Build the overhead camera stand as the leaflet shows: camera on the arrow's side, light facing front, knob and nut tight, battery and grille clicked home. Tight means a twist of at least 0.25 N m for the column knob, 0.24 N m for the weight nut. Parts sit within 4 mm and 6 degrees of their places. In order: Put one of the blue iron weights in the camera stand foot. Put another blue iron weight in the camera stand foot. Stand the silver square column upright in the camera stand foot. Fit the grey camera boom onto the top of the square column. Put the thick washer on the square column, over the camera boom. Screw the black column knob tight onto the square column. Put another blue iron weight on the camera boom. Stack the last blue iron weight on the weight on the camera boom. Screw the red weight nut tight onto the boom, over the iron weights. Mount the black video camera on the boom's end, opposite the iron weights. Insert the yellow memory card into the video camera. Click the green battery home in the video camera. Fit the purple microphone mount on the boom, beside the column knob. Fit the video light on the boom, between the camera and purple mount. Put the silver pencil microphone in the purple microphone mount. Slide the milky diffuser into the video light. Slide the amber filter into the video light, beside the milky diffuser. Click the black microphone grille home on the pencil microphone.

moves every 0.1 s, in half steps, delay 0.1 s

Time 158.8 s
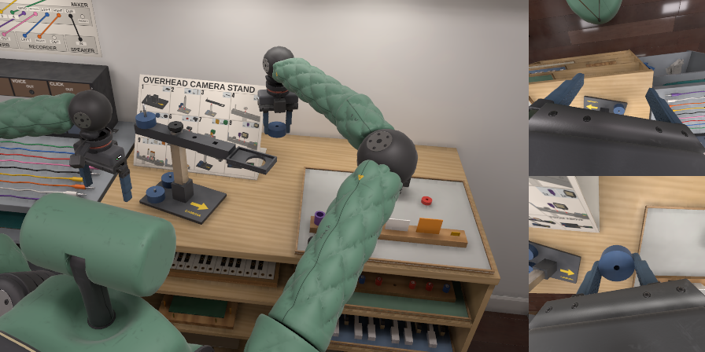C536 R509691568501600499599499513053e561636452 L409685485500600500411500545110e288659493

R403434485
R404438483500502500500e433476523
R401442484500502500500e427476524
R400442485500502500500e425480523
R398444484500502500500e423484524
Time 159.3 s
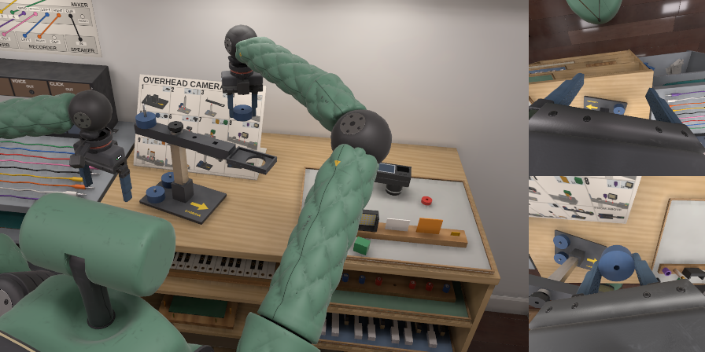C536 R484676565501600500599499512053e547626454 L409685485500600500411500545110e288659493

R398444484500502500500e420486524
R397448483500502500500e418488523
R397450483500502500500e417490522
R395454482e412492522
R397458483500502500500e410496521
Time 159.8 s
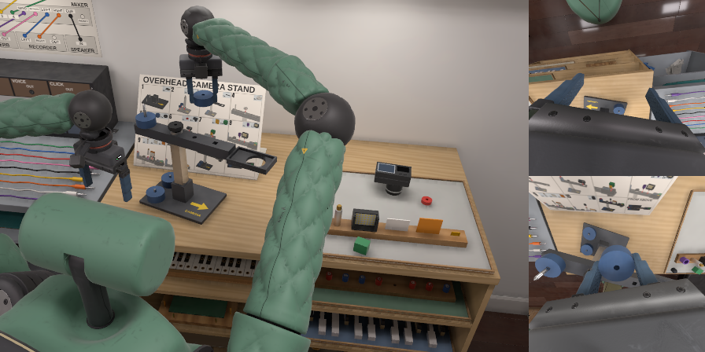C536 R456663562501600499600499510053e528620458 L409685485500600500411500545110e288659493

R392462483e406500520
R392470483500502500500e404504519
R392484483502502501500
R404500483
R435516487
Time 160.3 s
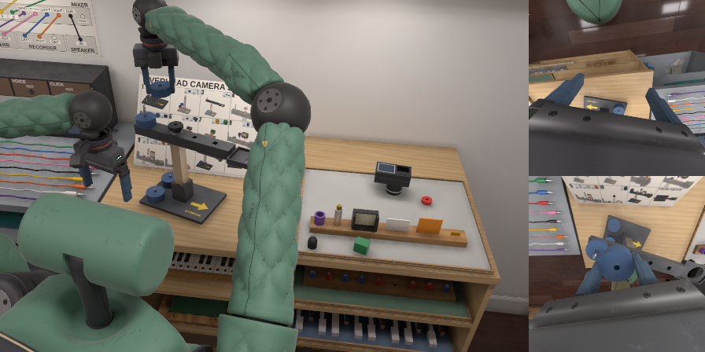C536 R428656558501600499600499508053e508616460 L409685485500600500411500545110e288658493

R465524492
R491518496
R500504496
hold
hold
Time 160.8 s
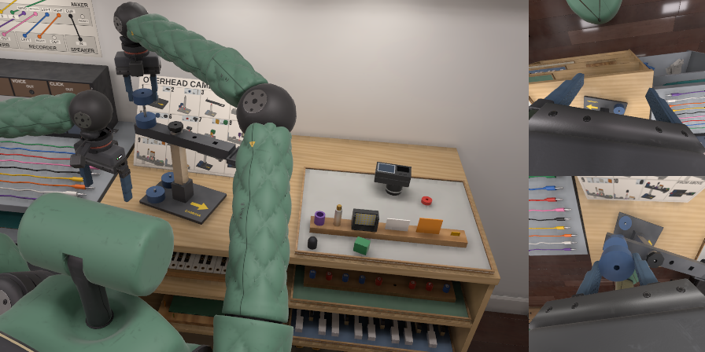C536 R419661557500600500600500508053e503618462 L409685485500600500411500545110e289658494

hold
hold
R500502500
R497508501
R497510498
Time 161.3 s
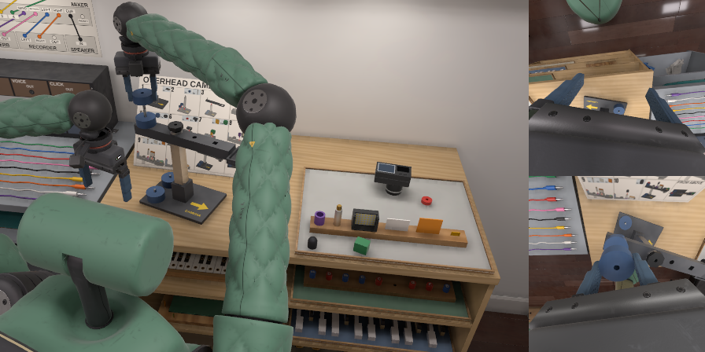C536 R418662557500600500600500508053e502619462 L409685485500600500411500545110e288658493

R499508497
R502504497
R502504497
R500504496
R500504496
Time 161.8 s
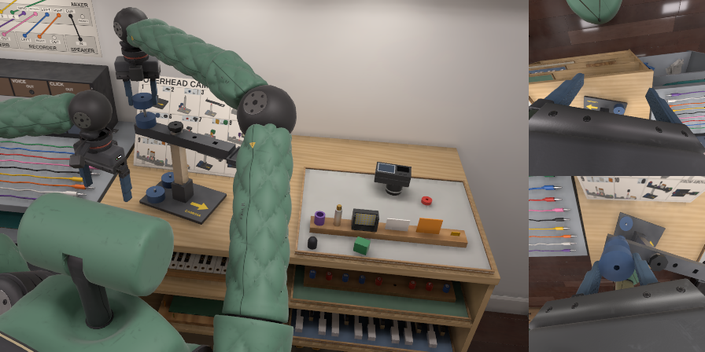C536 R418665557500600500600500508053e503619463 L409685485500600500411500545110e288658493

R502502497
hold
hold
hold
R500506496
R500518496
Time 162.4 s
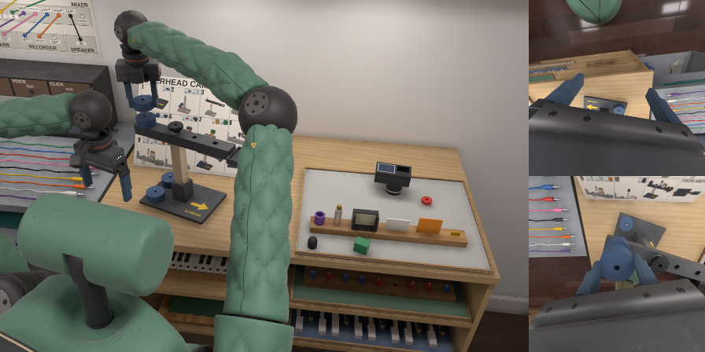C536 R418666557500600500600500508053e503620463 L409685485500600500411500545110e288658493

R502526497
R502526497
R502518497
R500508496
R500500496
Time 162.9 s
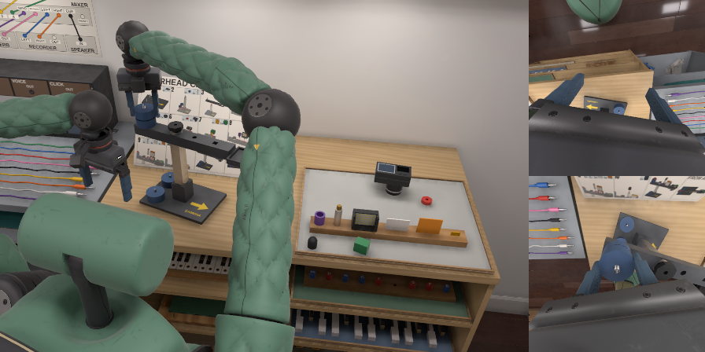C536 R418673557500600500600500508053e505622464 L409685485500600500411500545110e288658493

hold
hold
hold
R501498498500500500513
hold
hold
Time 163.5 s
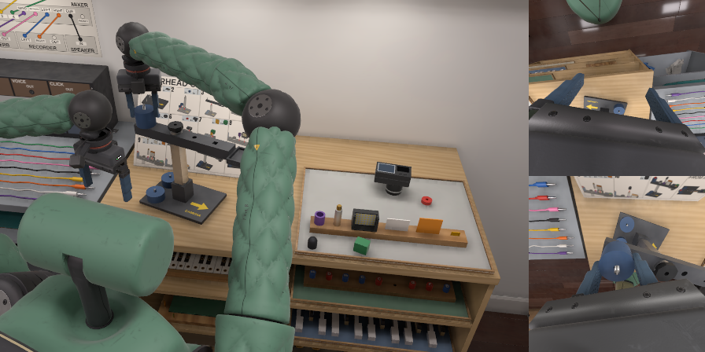C536 R418674557501600500600499508053e505622464 L409685485500600500411500545110e288658493

hold
R500486496
R500468496
R512446496
R529428495500496500500
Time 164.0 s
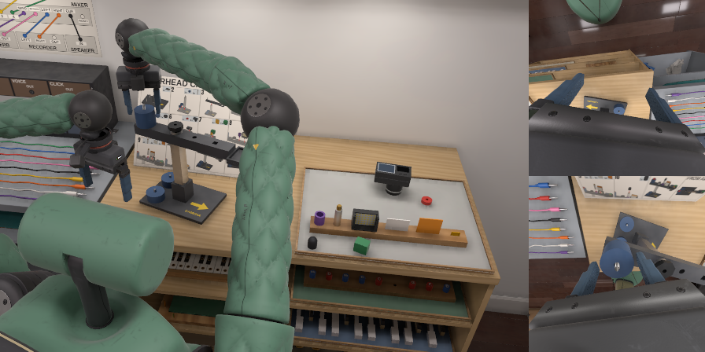C536 R418670557501600499600500508066e504622464 L409685485500600500411500545110e288658493

R559432493500492500500e514488490
R589448491500490500500e545490486
R611468491500490500500e568498487
R618484490500490500500e579506489
R616498489500490500500e579512489
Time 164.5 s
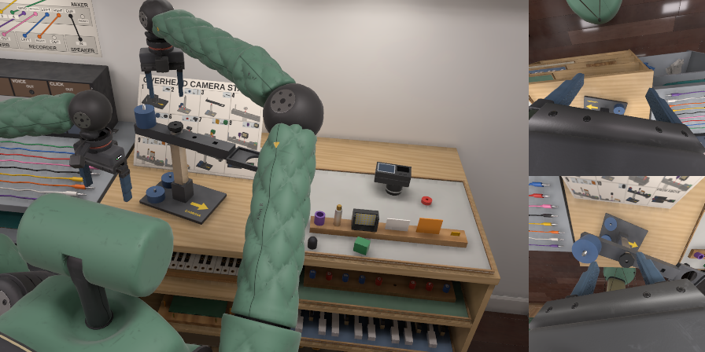C536 R438657556500600500599500515066e516616459 L409685484500600500411500545110e288658494

R616504489500488500500e580516487
R616508489500488500500e577520488
R614512490500488500500e574522486
R615516488500488500500e571522486
R616518489500486500500
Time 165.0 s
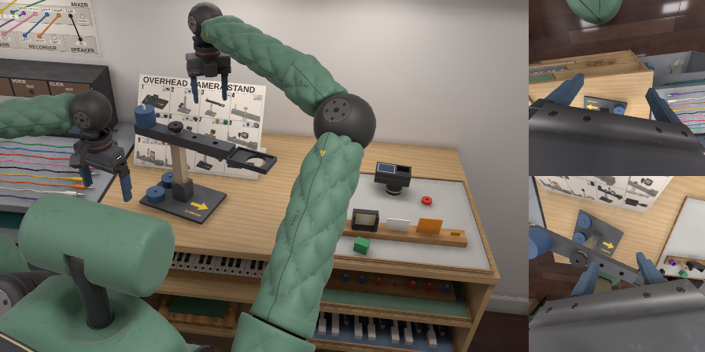C536 R468660554500600500597500526066e539618452 L409685485500600500411500545110e288659493

R614518490500486500500
R615522488498488499500
R614524490498488499500
R615526491500486500500
R612526489500486500500e559532479
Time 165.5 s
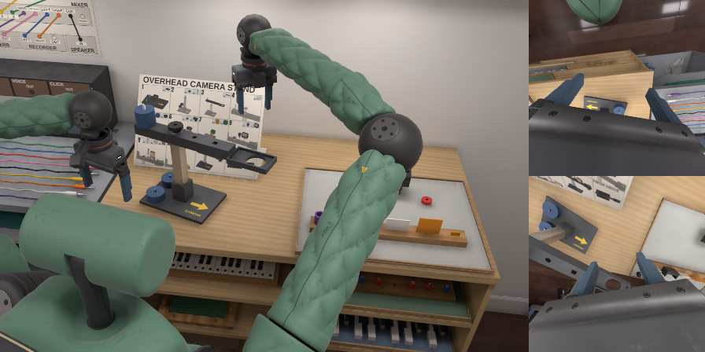C536 R498666553500600499593500537066e560624444 L409685485500600500411500545110e288659493

R612528489500486500500e556534479
R609528490500486500500e551534480
R611530491500488500500
R611532491500488500500
R609534490500486500500
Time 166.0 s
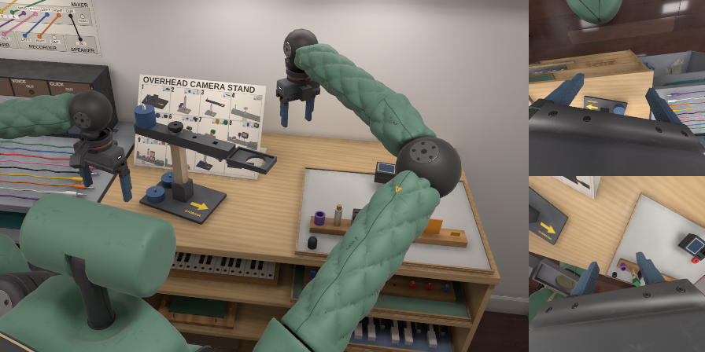C536 R530676551500600499587500549066e579633434 L409685485500600500411500545110e288659493

R612536489501486498500
R612536489501486498500e541538481
R609536490500486500500e536536481
R609536490500486500500e534538484
R611540491500488500500e532542487
